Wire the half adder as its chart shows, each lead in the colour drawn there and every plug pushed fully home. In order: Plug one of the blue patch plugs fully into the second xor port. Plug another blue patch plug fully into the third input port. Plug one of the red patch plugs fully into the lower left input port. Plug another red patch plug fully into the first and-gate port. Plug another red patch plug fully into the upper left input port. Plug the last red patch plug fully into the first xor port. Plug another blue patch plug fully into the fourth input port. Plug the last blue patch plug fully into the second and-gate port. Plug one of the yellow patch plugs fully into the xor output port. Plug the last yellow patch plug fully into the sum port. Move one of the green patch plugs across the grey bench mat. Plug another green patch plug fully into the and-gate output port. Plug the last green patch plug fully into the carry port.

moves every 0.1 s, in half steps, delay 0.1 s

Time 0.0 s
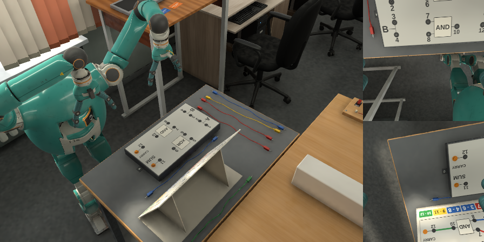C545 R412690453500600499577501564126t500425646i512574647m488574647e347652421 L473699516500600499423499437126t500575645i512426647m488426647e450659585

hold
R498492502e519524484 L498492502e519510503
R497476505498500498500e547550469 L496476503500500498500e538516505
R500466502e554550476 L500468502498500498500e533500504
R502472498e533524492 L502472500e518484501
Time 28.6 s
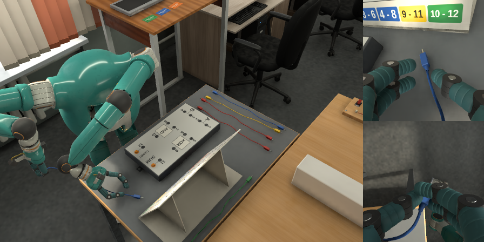C545 R358731420487599499428491569000t500491645i512498643m488512647e293670441 L428765419578562489460536416017t500518646i512483647m488483647e431693470

L545520492
L536524492500498500500
L523526494
L510526498
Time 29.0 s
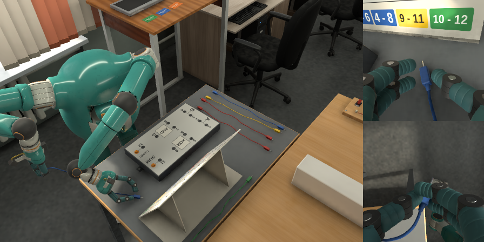C545 R358731420487599499428491569000t500491645i512498643m488512647e293670441 L436769417578562491461536415017t500518646i512483647m488483647e436695469

L503520499
L498512499
hold
hold
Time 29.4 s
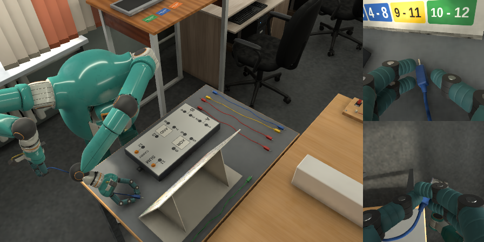C545 R358731420487599499428491569000t500491645i512498643m488512647e293670441 L437773417578561491461536415016t500517645i512483647m488483647e436698468

Lt500496500i500505500m500505500
L497504501t500495500i500506500m500506500
Lt500495500
L499504502t500495500i500506500m500506500
L501504503t500499500i500506500m500501500
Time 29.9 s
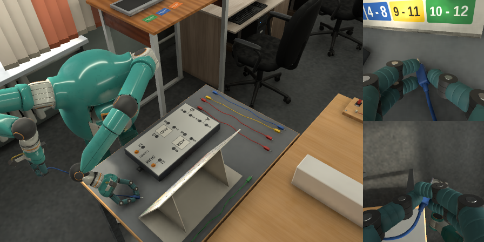C545 R358731420487599499428491569000t500491645i512498643m488512647e293670441 L437773416578562490461536415008t500513646i512488647m488488647e436698468

Lt500501500i500506500m500501499
Lt500494497i500504498m500507497
Lt500483492i500511494m500516493
Lt500473485i500517489m500523489
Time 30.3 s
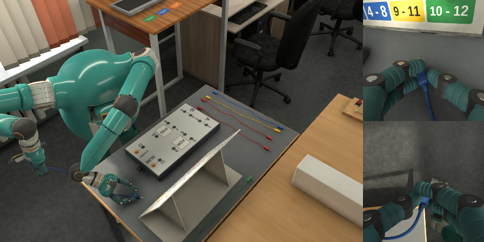C545 R358731420487599499428491569000t500491645i512498643m488512647e293670441 L437773417578562490461536415004t500512645i512494647m488488647e436698468

Lt500473484i500517490m500526487
L500496500
L501488503t500476486i500511494m500527486
L503464504501498507500t500479488i500509495m500527487
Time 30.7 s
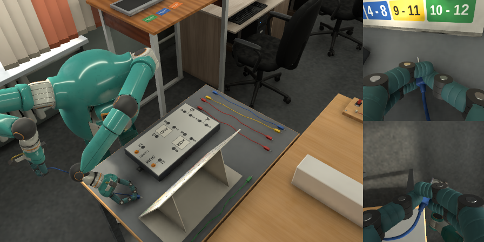C545 R358731420487599499428491569000t500491645i512498643m488512647e293670441 L436773417578562491461536415000t500507643i512503642m488488647e436698468

R505500503 L505438507503498515500t500485493i500505498m500522490
R527502514500498496500 L510418523502494522500t500491496i500501500m500518492
R553504528502494492500 L514412541504490527500i500501500
R576504540506492489500 L521412554504486531500t500487493i500503498m500520491
